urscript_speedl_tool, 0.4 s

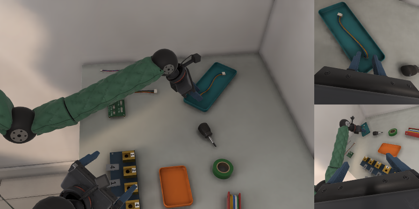R -96 708 420, 42 48 77, 76 29 -59, 110. L 159 878 851, 60 79 10, 16 0 -99, 34. Camera 1715, 1 74 67, 100 -1 0

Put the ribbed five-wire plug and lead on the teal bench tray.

speedl(in_tool([0.000, 0.000, 0.000, 0.00, 0.00, 0.00]), a=5) # right
rq_move(0) # right
speedl(in_tool([0.052, -0.002, -0.150, 0.00, 0.00, 0.00]), a=5) # left
rq_move(177) # left
